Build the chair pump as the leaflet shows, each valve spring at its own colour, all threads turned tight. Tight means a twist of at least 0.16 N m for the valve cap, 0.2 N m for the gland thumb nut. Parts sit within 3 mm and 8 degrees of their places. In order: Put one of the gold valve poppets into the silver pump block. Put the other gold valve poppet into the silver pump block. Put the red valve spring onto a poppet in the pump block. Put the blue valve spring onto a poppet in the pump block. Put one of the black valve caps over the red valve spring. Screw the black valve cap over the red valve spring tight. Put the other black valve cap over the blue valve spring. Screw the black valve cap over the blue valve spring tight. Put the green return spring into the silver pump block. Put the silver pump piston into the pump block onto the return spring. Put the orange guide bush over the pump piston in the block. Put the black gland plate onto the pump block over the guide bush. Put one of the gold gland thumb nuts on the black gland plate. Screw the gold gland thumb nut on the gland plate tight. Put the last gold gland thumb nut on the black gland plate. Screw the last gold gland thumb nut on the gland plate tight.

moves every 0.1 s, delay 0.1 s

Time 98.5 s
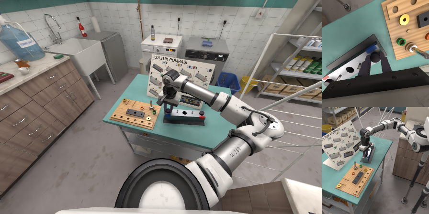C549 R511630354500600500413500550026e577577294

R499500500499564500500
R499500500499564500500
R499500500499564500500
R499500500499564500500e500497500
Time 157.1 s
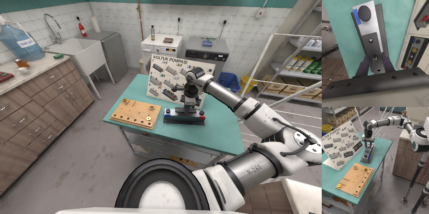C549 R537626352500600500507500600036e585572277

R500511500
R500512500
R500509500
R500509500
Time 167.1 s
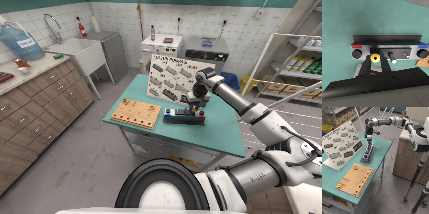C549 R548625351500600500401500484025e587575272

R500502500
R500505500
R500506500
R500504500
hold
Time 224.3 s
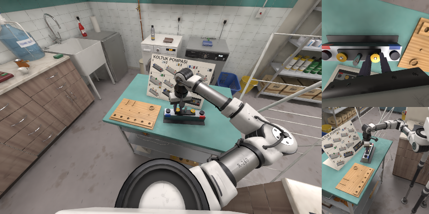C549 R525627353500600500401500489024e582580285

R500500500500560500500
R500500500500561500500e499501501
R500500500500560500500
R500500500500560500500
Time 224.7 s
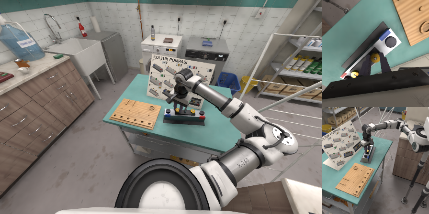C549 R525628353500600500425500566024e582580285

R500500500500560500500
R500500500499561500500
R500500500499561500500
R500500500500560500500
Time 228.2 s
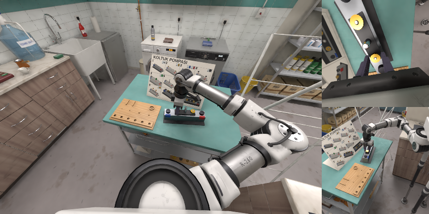C549 R525628353500600500485500401033e582574284

R500500500500440500500
R500501500500440500500
R500500500500440500500
R500500500500440500500
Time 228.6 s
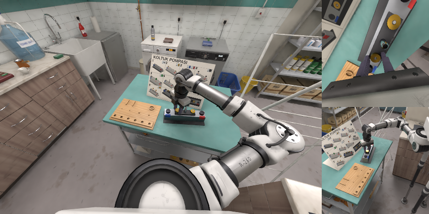C549 R525628353500600500564500423033e582576285

R500500500500440500500e501505499
R500500500500439500500
R500500500500439501500
R500500500500440501500
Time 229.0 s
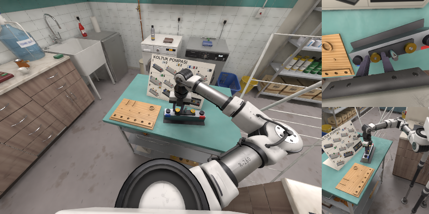C549 R525628353500600500600500497033e582577285

R500500500501440500500
R500500500501440500500e500504500
R500500500500439500500
R500500500500439500500
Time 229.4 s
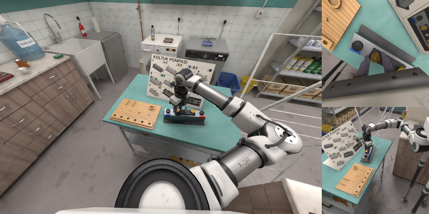C549 R525627353500600500569500573033e582578285

R500500500500440500500
R500500500500440500500
R500500500500440500500
R500500500500440500500e500505500
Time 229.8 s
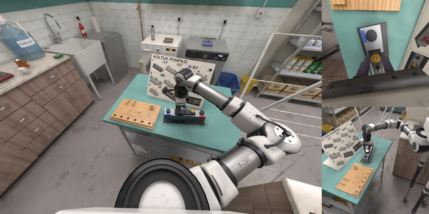C549 R525627353500600499491501600033e582578285

R500500500500440501500
R500500500500439501500
R500501500500439500500
R500500500501440500500
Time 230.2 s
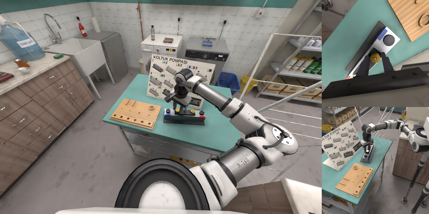C549 R525628353500600500420500559033e582580285

R500500500501440500500
R500500500500452500500e500505500
R500500500500474500500
hold
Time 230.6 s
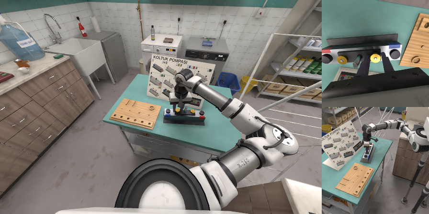C549 R525628353500600500401500484033e582581285

hold
hold
R500500500500500500467
hold
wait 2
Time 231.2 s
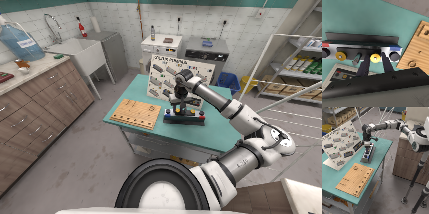C549 R525628353500600500403500478033e582582285

hold
hold
R500500500500513500500
R500500500499536500500
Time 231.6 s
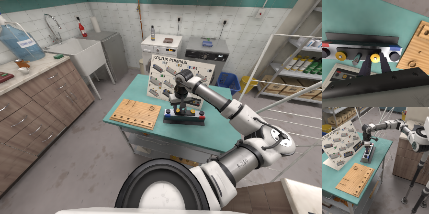C549 R525628353500600500403500478024e582582285

R500500500499553500500
R500500500499559500500
R500500500500560500500
R500500500500561500500
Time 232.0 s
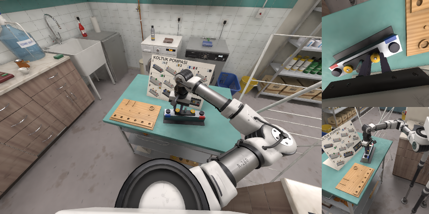C549 R525628353500600500408500539024e582581285

R500500500499561500500
R500500500499560500500e499501502
R500500500499560500500
R500500500499560500500
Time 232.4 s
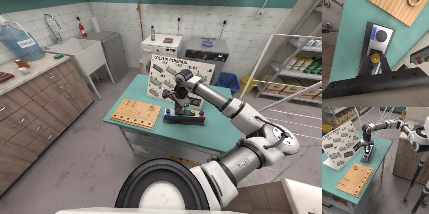C549 R525628353500600500468500595024e582579285

R500500500499561500500
R500500500499561500500e500498501
R500500500499560500500
R500500500499560500500
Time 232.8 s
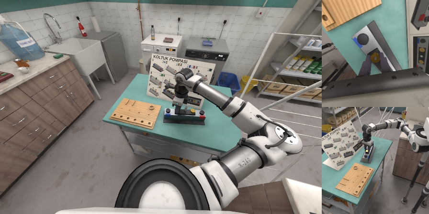C549 R525627353500600500550500587024e582578285

R500500500499560500500e500498501
R500500500499561500500
R500500500499561500500
R500500500499561500500
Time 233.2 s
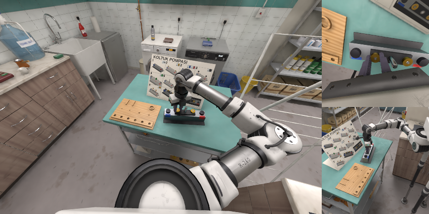C549 R525628353500600500598500520024e582578285

R500500500499560500500e501499499
R500500500500560500500
R500500500500560500500
R500500500500561501500
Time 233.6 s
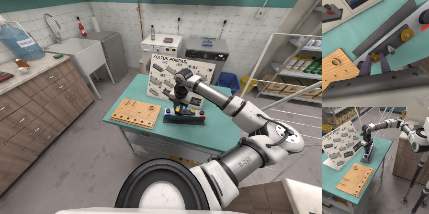C549 R525627353500600500580500440024e582576285

R500500500500561501500e499499501
R500500500500560500500
R500500500500560500500
R500500500500560500500
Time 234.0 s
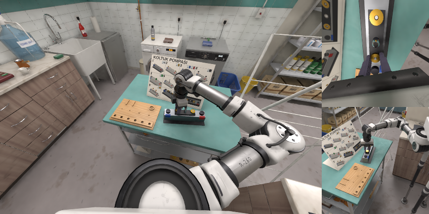C549 R525629353500600500508500400024e582576284

R500500500500548500500
R500500500500526501500
hold
hold
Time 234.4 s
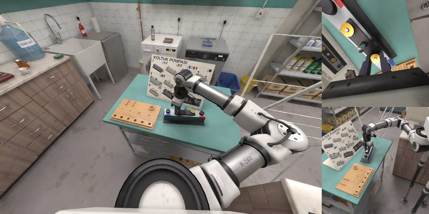C549 R525628353500600500447500415024e582574284

hold
R500500500500500500510
R500500500500500500509
hold
hold
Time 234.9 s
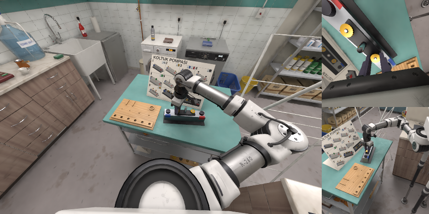C549 R525628353500600500446500416031e582574284

hold
hold
R500500500500487500500
R500500500500464500500
R500500500500446500500e499506502
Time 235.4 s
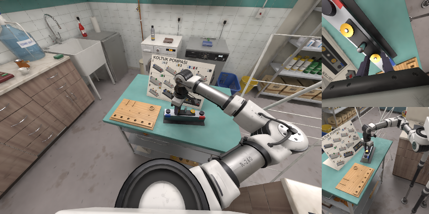C549 R525628353500600500451500413033e582574284

R500500500500440500500
R499500500500439500500
R500500500500439500500
R500500500500439500500e501505499
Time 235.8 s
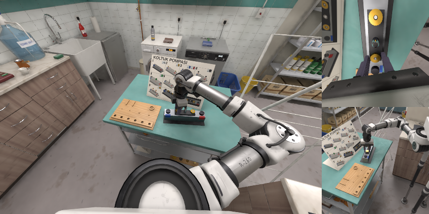C549 R525629353500600500528500404033e582576284

R500500500501439500500
R500500500501439500500
R500500500500439500500
R500500500500438500500
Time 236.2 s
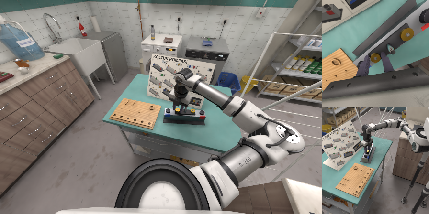C549 R525627353500600500591500458033e582576284

R500500500500438500500
R500500500500439500500e501505500
R500500500500439500500
R500500500500439500500
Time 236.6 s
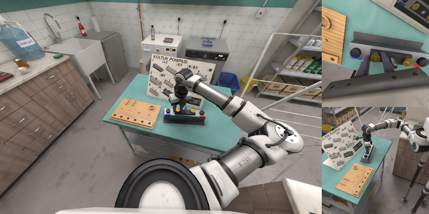C549 R525627353500600500591500541033e582577285

R500500500501439500500
R500500500500439501500
R500500500500439501500e499505501
R500500500500439500500
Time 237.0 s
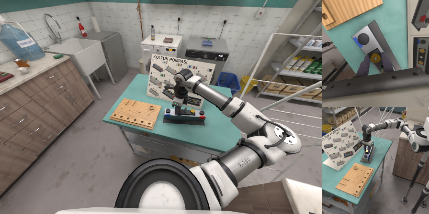C549 R525628353500600500529500596033e582578285

R500500500501439500500
R500501500500439500500
R500500500500439500500e500505500
R500500500500451500500
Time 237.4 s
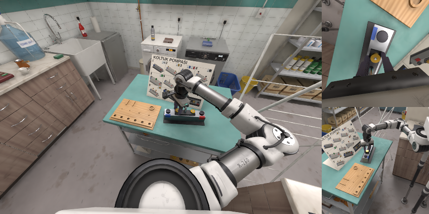C549 R525628353500600500447500585033e582580285

R500500500500474500500
hold
hold
hold
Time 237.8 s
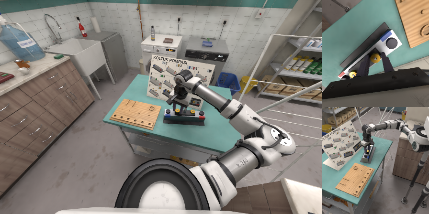C549 R525629353500600500415500553033e582581285

R500500500500500500467
hold
hold
hold
hold
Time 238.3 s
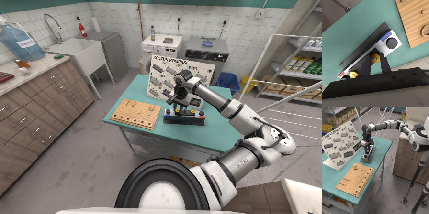C549 R525629353500600500415500553024e582581285

hold
R500500500500512500500
R500500500500534500500
R500500500500551500500
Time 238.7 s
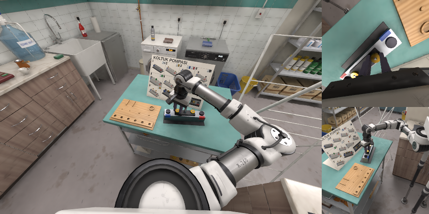C549 R525629353500600500422500562024e582581285

R500500500500558500500
R500500500500558500500
R500500500500558500500
R500500500500558500500
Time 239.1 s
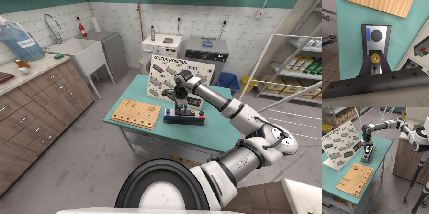C549 R525629353500600500490500599024e582580285

R500500500500559500500
R500500500499559500500e501501499
R500500500499559500500
R500500500499558500500
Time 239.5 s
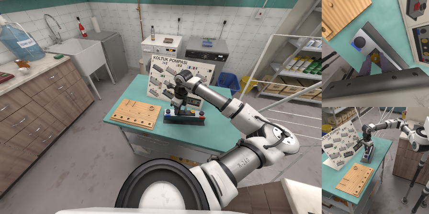C549 R525629353500600500566500575024e582579285

R500500500499558500500
R500500500499558500500
R500500500499559500500
R500500500500559500500e500500500
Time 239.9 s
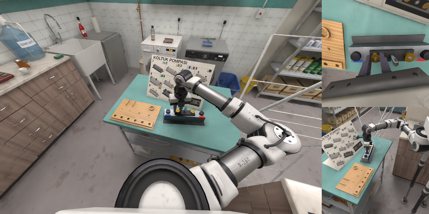C549 R525629353500600500600500504024e582578285

R500500500500559500500
R500500500500554500500
R500500500500547500500
R500500500500542500500
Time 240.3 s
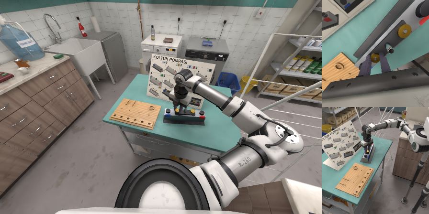C549 R525628353500600500574500433024e582577285

R500500500500541500500
R500500500500533500500
R500500500500518500500
hold
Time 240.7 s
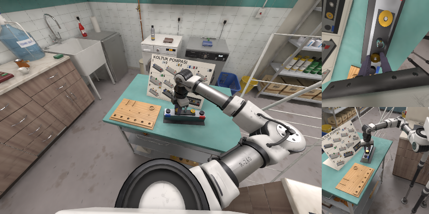C549 R525628353500600500535500406026e582575284

hold
R500500500500501500513
hold
hold
hold
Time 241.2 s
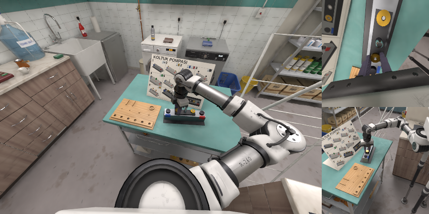C549 R525628353500600500533500406028e582575284

R500499500
R500494500
R500487500
R500477500e500492500
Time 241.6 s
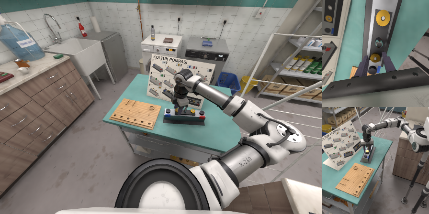C549 R525627353500600500532500405039e582575284

R500468500
R499457498
R499451495e497467497
R498452492e497460492
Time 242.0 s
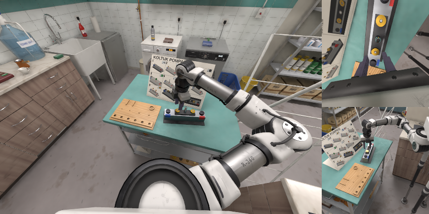C549 R525615352500600500532500405039e582570285

R498458491e497465491
R498469491
R498481493
R499491496
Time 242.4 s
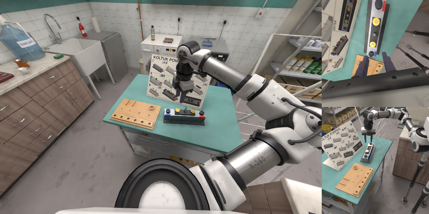C549 R524598349501600500532500405039e581556282

hold
R500500500500500501500
hold
hold
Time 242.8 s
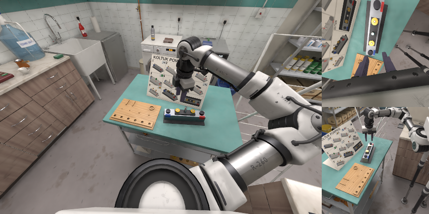C549 R524596348500600500532500405039e581555281

R500500500
hold
hold
hold
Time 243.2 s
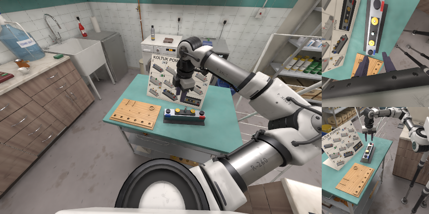C549 R524596348500600500532500405039e581555281

hold
hold
hold
hold
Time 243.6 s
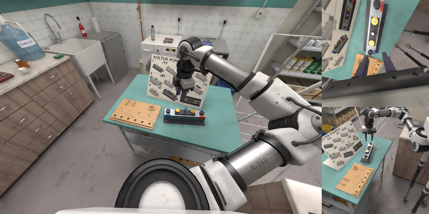C549 R524596348500600500532500405039e581555281

done
